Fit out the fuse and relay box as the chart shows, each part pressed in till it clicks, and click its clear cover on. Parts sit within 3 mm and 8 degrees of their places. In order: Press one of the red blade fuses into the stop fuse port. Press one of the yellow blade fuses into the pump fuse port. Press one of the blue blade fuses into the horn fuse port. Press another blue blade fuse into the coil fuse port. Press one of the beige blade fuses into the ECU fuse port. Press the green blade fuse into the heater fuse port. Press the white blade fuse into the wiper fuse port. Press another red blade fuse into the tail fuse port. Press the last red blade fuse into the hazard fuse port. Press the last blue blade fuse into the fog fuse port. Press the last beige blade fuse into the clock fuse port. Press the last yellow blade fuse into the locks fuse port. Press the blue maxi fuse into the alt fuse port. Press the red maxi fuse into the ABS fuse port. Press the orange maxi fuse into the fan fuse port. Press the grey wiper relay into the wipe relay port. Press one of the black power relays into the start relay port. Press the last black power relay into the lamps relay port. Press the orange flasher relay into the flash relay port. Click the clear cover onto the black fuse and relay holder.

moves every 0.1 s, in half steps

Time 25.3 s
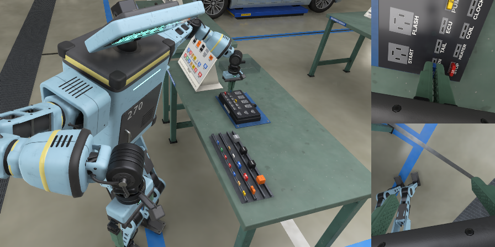C540 R473653339500600500453500412110e396593344 L575717597500600500404500472004e510623606

hold
hold
L500504497
L500506497
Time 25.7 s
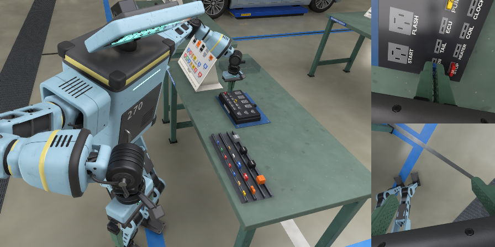C540 R473652339500600500453500412110e396593344 L575717597500600500404500472004e510623606

L501508499
L500508500
L500512500
L500516500500498500500
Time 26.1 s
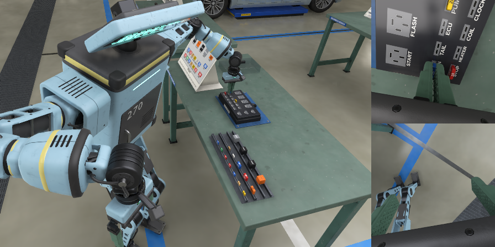C540 R473653339500600500453500412110e396593344 L575719597500600500404500472004e510624606

L500520500
L500524500
L500524500
hold
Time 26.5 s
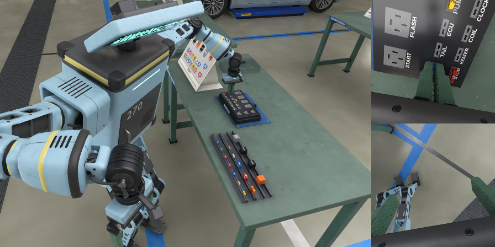C540 R473653339500600500453500412110e396593344 L575720597500600500404500471004e511624605

hold
L500508500
L500500500
hold
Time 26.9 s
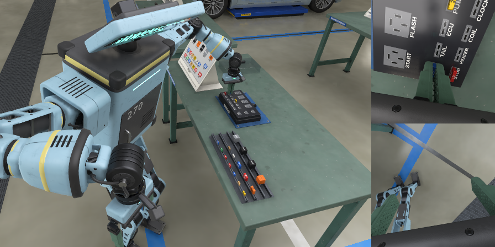C540 R473653339500600500453500412110e396593344 L575720597500600500404500472004e511624605

L501498499500500500512
hold
hold
hold
L500498500
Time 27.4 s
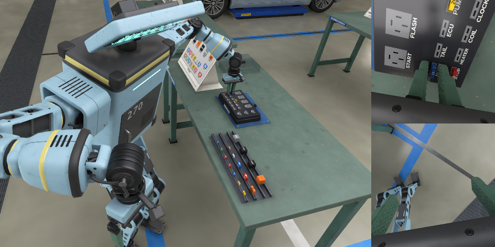C540 R473652339500600500453500412110e396593344 L575720596500600500404500472016e511624605

L499480496
L495464486
L488466457e478500509
L482480427500502500503e490500504
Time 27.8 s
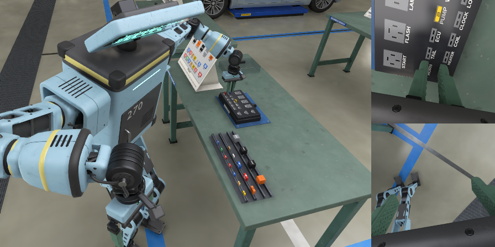C540 R473652339500600500453500412110e396593344 L574714590500600500404500472017e508623607

L479490411e500498500
L475498404499500501500
L476498400
L475500401
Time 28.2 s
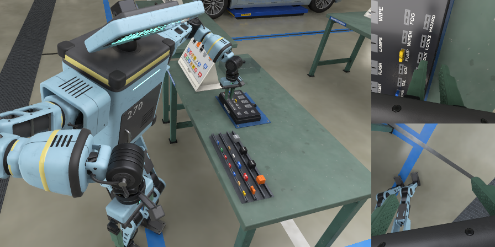C540 R473653339500600500453500412110e396593344 L568713569500600500404500472019e510623606

L475500401
L475500401
L476500400499502501500
L475502401
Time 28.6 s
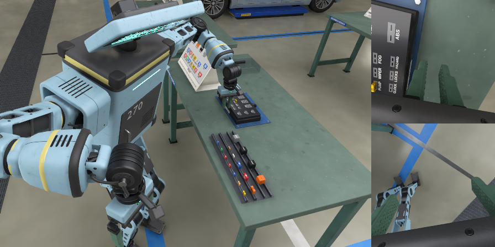C540 R473652339500600500453500412110e396593344 L562713547500600500404500473019e517626602

L475500401
L475500401
L475502401
L475504401e565526443
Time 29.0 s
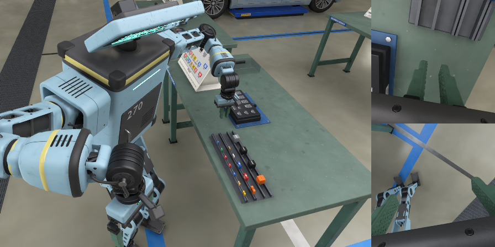C540 R473652339500600500453500412110e396593344 L557713525500600500404500473019e529632594

L475508401500502500500
L476512400
L475518404
L476520408
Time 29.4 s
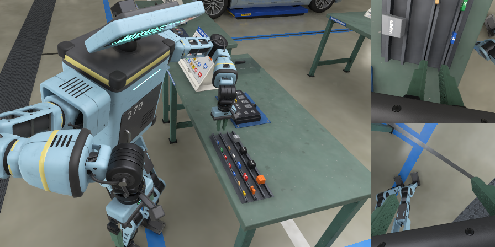C540 R473652339500600500453500412110e396593344 L551716503500600501404500474019e543638579

L481516426
L487512447
L493508474e514504474
hold
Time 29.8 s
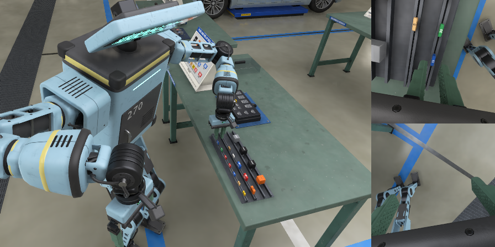C540 R473652339500600500453500412110e396593344 L549718494500600501404500474019e549643567

L500500500
hold
L500504500
L500518500
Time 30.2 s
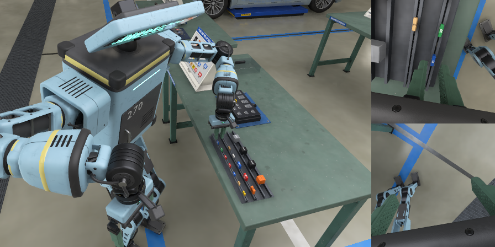C540 R473653339500600500453500412110e396593344 L549719494500600500404500474019e549643567

L500534500
L500538500
L500534500
L500522500
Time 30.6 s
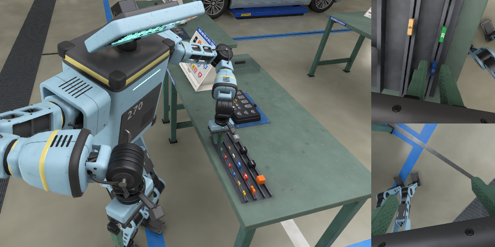C540 R473653339500600500453500412110e396593344 L549727494500600500404500474019e549646566

L500510500
hold
hold
L500500500500500500481
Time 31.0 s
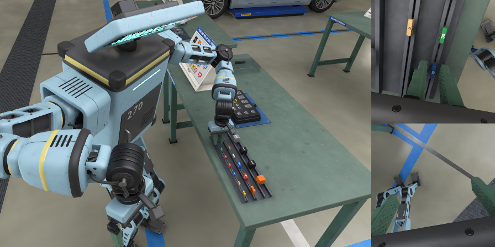C540 R473652339500600500453500412110e396593344 L549728494500600500403500474018e549647566

hold
hold
hold
L500496500
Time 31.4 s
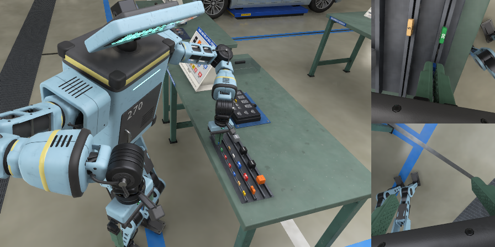C540 R473653339500600500453500412110e396593344 L549728494500600500403500474004e549647566

L501474501
L503450506
L507432526
L513432550
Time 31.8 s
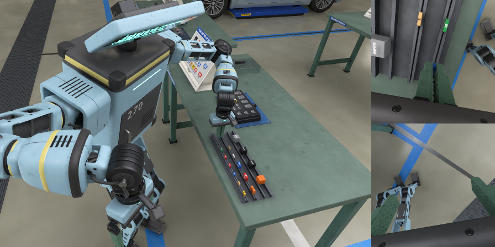C540 R473653339500600500453500412110e396593344 L550716498500600500403500474004e548642570

L519450574
L524474592
L527492597
L527500600
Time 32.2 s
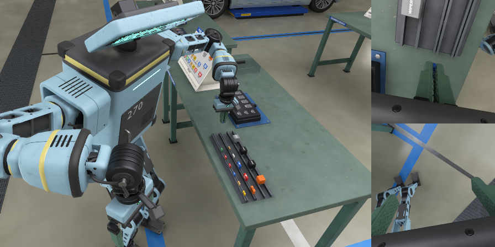C540 R473653339500600500453500412110e396593344 L555711518500600500403500474004e537635587

L528500602500498500500
L528500599
L525500599
L528500602
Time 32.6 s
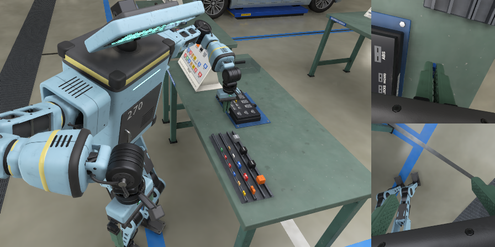C540 R473653339500600500453500412110e396593344 L560711537500600500404499473004e523628599

L528500599
L527500600
L527500600501498499500e461490519
L528502599e464496517
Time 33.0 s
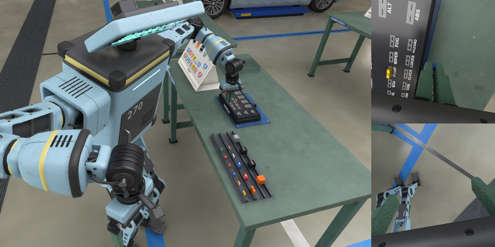C540 R473653339500600500453500412110e396593344 L568711562500600500404500472004e513624604

L527508597
L523514590
L517524569
L510530540
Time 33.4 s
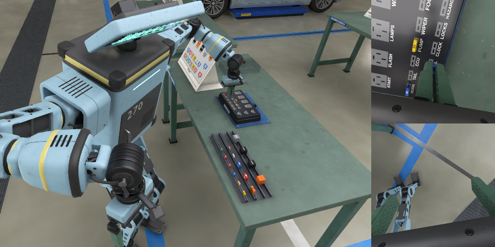C540 R473652339500600500453500412110e396593344 L572715579500600499404500472004e509624606

L505522514
hold
hold
hold
L499502501
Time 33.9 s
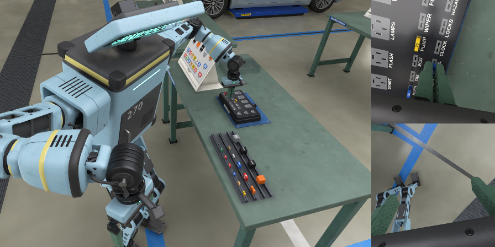C540 R473652339500600500453500412110e396593344 L572717580500600500404500472004e510624606

L497506500
L499510499
L501510499
L500512500
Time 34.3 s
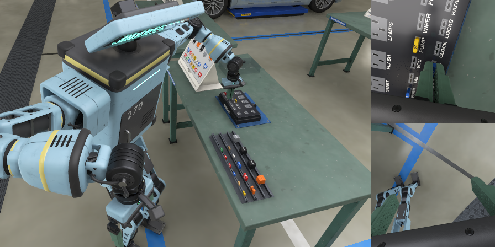C540 R473653339500600500453500412110e396593344 L572718580500600500404500472004e511624605

L500516500
L500520500
L500526500
hold
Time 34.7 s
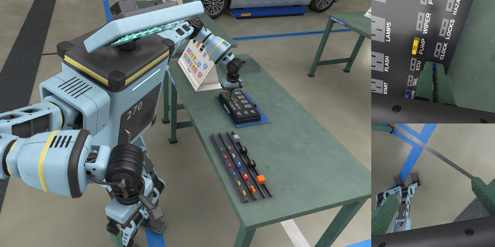C540 R473653339500600500453500412110e396593344 L572720580500600500404500472004e512625605

hold
L500508500
L500502500
L500500500
L500500500500500500512
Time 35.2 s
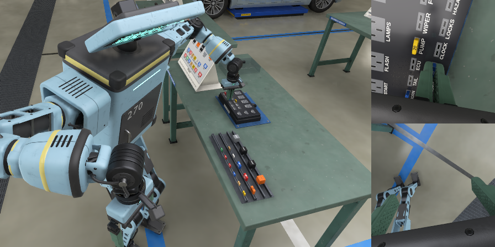C540 R473653339500600500453500412110e396593344 L572720580500600500404500472005e512624605

hold
hold
hold
L500496497
L499480493
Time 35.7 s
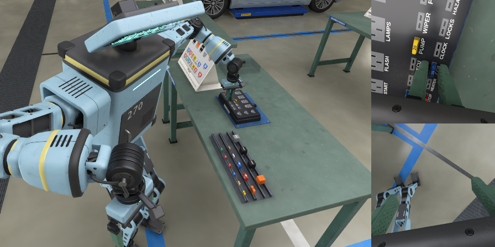C540 R473652339500600500453500412110e396593344 L572720580500600500404500472016e512624605

L499464484
L496466455
L494478425501500501503
L490490406
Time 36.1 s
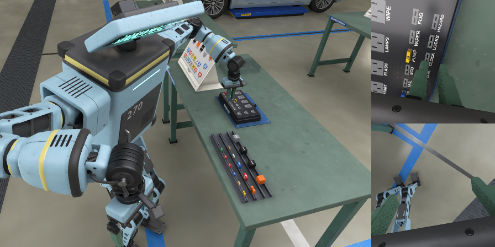C540 R473652339500600500453500412110e396593344 L571713570500600500404500472017e512624605

L489498399
L489500396
L489500396497502500500
L489500396
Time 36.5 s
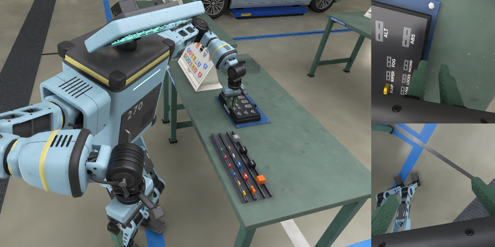C540 R473652339500600500453500412110e396593344 L569713548500600500404500473019e521628600

L490500398
L489502396e562522452
L489502396
L490500398
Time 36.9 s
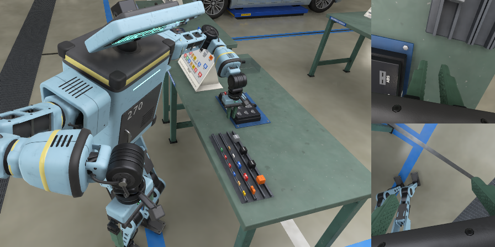C540 R473653339500600500453500412110e396593344 L566713525500600500404500473019e534633590

L488504398
L488508398500502500500
L490512398
L490516400e551522416
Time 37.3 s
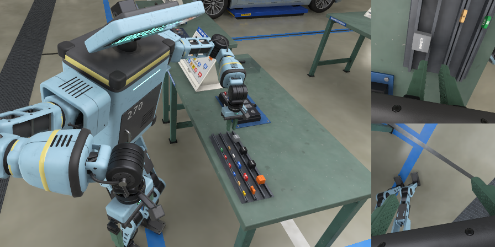C540 R473652339500600500453500412110e396593344 L564715502500600500403500474019e547639574

L489518405
L492516423
L494514446
L497508470
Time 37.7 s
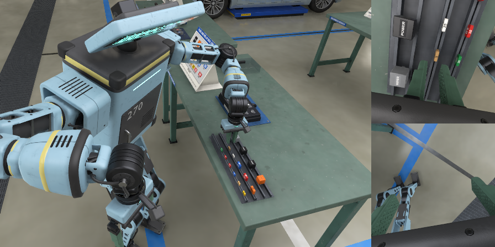C540 R473653339500600500453500412110e396593344 L562718485500600500404500474019e554643558

hold
hold
hold
hold
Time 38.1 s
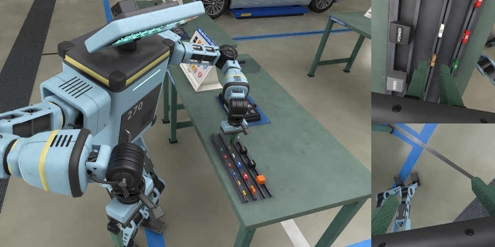C540 R473652339500600500453500412110e396593344 L562718484500600500404500474019e554643557

L500518500
L500536500
L500540500
L500534500
